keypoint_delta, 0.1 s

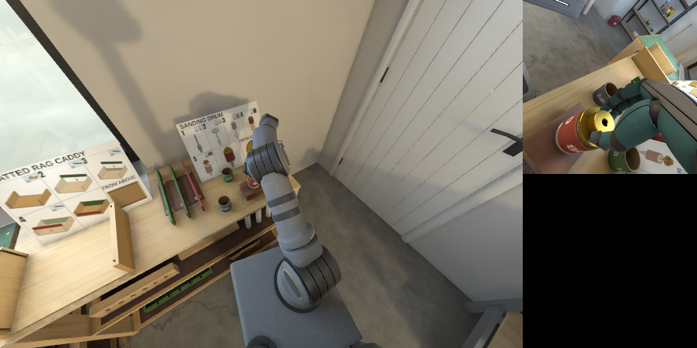R -37 582 501, 0 100 0, -72 0 -70, 25, tips 13 19 104, 21 57 105, 5 56 105. Base. Camera 726, 0 77 64, 100 0 0

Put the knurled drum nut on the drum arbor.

R499499500499501472504501527t502513497i499493498m500496499
